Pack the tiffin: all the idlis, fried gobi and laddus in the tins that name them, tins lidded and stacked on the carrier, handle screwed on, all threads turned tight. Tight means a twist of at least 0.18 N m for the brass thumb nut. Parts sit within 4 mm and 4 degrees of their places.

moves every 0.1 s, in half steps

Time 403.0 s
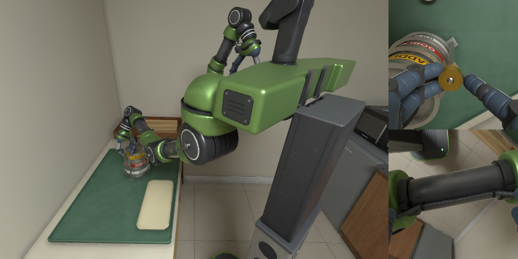C528 R562542460501600500434501575126t500425646i512574647m488574647e530567492 L410659475500600500431500428023t500520645i512480647m488480647e472615417

L502498498500504500500t500496500i500505500m500504500
L504500497500510500500i500506500m500505500
L504500497500522500500t500496500i500501499
L504500497500536500500t500499499i500503498m500501499
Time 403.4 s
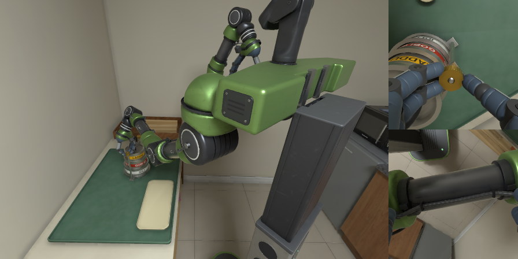C528 R562542460501600499434501575126t500425646i512574647m488574647e530567492 L410659475500600500427500432020t500518646i512481647m488482647e472616417

L502500498500566500500t500495498i500505498m500503499
L502500500502594500500t500492497i500508498m500505498
L502498500502618500500t500494498i500505499m500504499
L502498500502628500500t500493498i500505499
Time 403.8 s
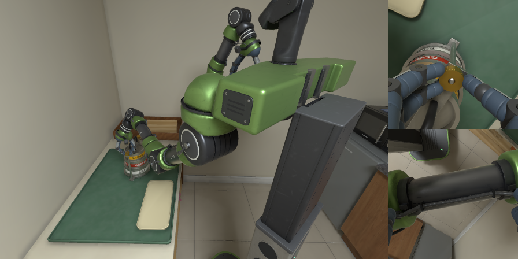C528 R561542460501600499434501575126t500425646i512574647m488574647e530567492 L410660476501600500404501472019t500518645i512482647m488483646e475622412

L502498500500634502500i500505498m500504498
L502498500500628502500t500491497i500506498m500505498
L502498500503596504500
L502498498502558502500t500492497
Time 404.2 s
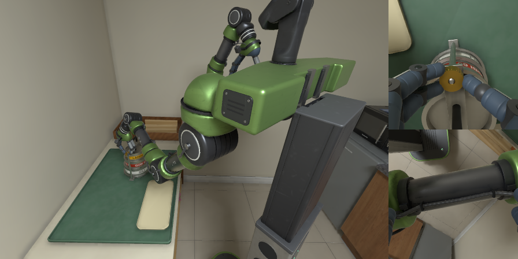C528 R561542460501600499434501575126t500425646i512574647m488574647e530567492 L410660476501600500405501532018t500518645i512482646m488483646e477629405

Lm500504499
hold
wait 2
Lt500494498i500505499m500503499
Lt500498500i500502500m500501500
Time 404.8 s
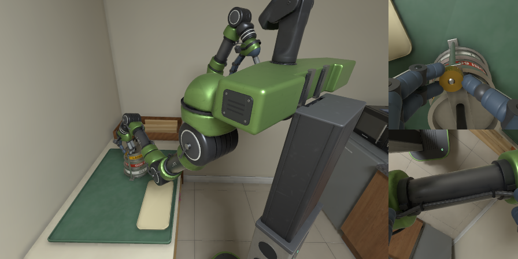C528 R562542460501600499434501575126t500425646i512574647m488574647e530567492 L410659476501600500408501539020t500519645i512482647m488482646e477631404

Lt500501500i500499500m500499500
Lt500502500i500498500m500498500
Lt500503500i500496500m500496500
hold
Lt500502500
hold
Lt500501500m500499500
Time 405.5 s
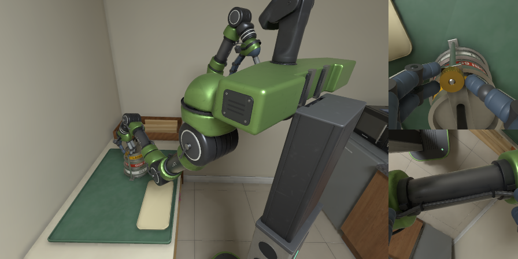C528 R561542460501600499434501575126t500425646i512574647m488574647e530567492 L410660476501600500408501539027t500522645i512478647m488478646e477631404

L502498500500490500500t500501500
L502498498500474500500t500501500
L502498498500434500500
L501498496500392500500
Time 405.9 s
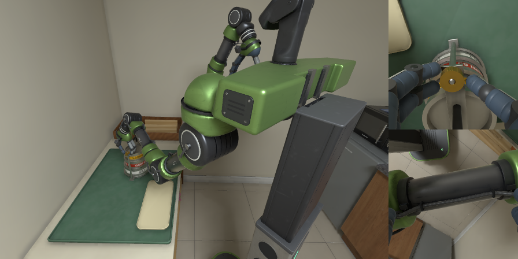C528 R561542460501600500434501575126t500425646i512574647m488574647e530567492 L410660476501600500403501522028t500523645i512478647m488478646e477630405

L501498496498358500500
L502496498498348502500
L500496498499382504500
L499496496499426504500
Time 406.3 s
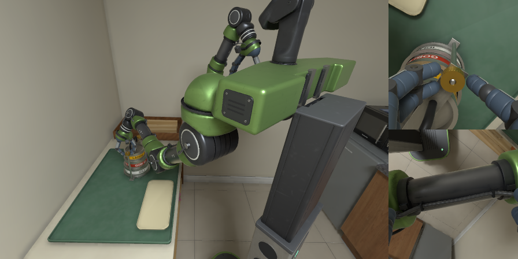C528 R561542460501600499434501575126t500425646i512574647m488574647e530567492 L410660475501600501411501454028t500523645i512478647m488478647e475622413

L499496496
hold
hold
hold
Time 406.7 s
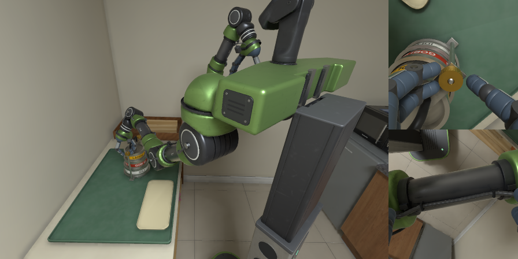C528 R562542460501600500434501575126t500425646i512574647m488574647e530567492 L410659475500600500416500446028t500523645i512478647m488478647e474620414

Lt500496500i500505500m500504500
Lt500495500i500506500m500505500
Lt500495500
Lt500495500m500505500
Lt500495498i500505498m500504499
Lt500485494i500513495m500512496
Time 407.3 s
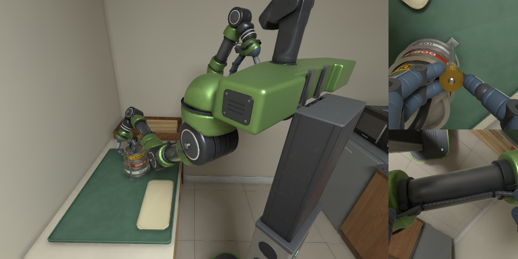C528 R562542460501600499434501575126t500425646i512574647m488574647e530567492 L410659475500600500416500446020t500519646i512482647m488482647e474619414

Lt500476488i500520491m500519492
Lt500481492i500516494m500515494
L502498498500506500500i500516494m500515494
L502498500500536500500t500481492i500517494m500516494
L502498500500568500500t500479490i500518493m500517493
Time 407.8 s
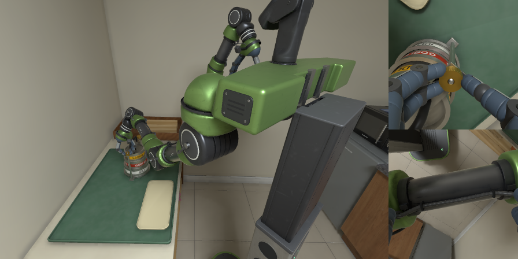C528 R561542460501600499434501575126t500425646i512574647m488574647e530567492 L410660475500600500414500449017t500517645i512484646m488483646e474620414

L502498500500596500500t500477489i500520492m500519492
L502498500500604502500t500474487i500523490m500521491
L502498498500582502500m500520492
L500498498500552502500m500519492
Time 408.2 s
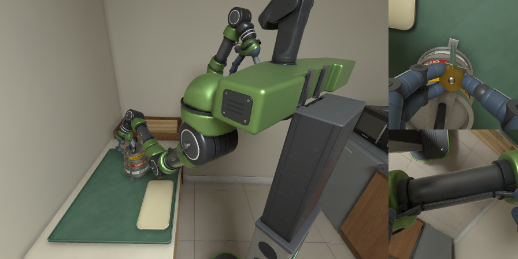C528 R561542460501600499434501575126t500425646i512574647m488574647e530567492 L410660476501600500401501489016t500517644i512483646m488485646e476626409

hold
hold
hold
hold
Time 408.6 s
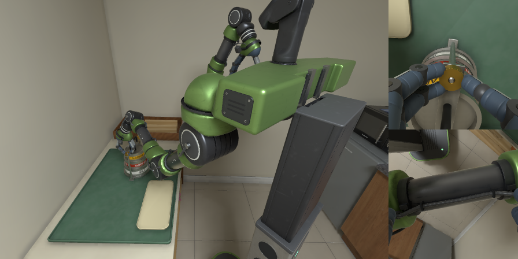C528 R562542460501600499434501575126t500425646i512574647m488574647e530567492 L410660476500600500400500504016t500517644i512483646m488485646e477627408

Lt500480491i500518493m500514494
Lt500493497i500506498m500505498
Lt500501500i500499500m500499500
Lt500502500i500498500m500498500
Lt500503500i500497500m500497500
Lt500503500i500496500m500496500
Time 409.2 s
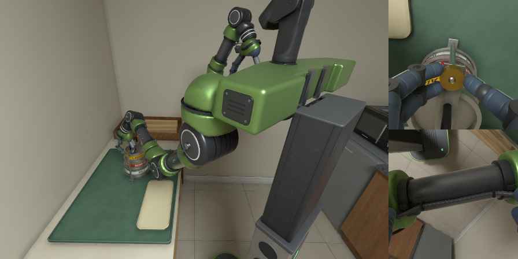C528 R562542460501600499434501575126t500425646i512574647m488574647e530567492 L410660476500600500400500505022t500520645i512481647m488482646e477628407

L502498498t500503500
Li500497500m500497500
Lt500502500m500497500
hold
L502498498500498500500t500501501
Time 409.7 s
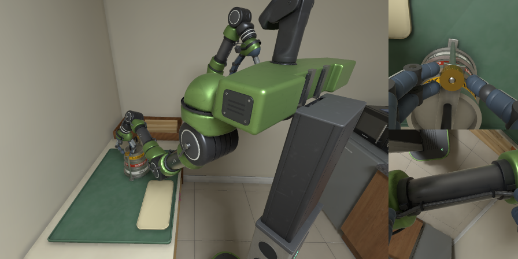C528 R561542460501600499434501575126t500425646i512574647m488574647e530567492 L410660476500600500400500505029t500523645i512477647m488478646e477628407

L502498498500490500500t500501501
L502498498500478500500m500499501
L502498498500454500500
L502498498500430500500
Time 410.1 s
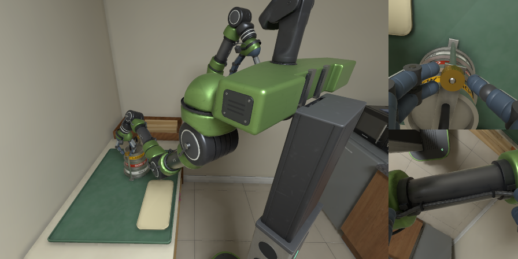C528 R561542460501600499434501575126t500425646i512574647m488574647e530567492 L410660476500600500400500496031t500524646i512477647m488477647e476627408

L502498498500412500500
L501498496500408502500
L501496496500430502500
L501496496498458502500
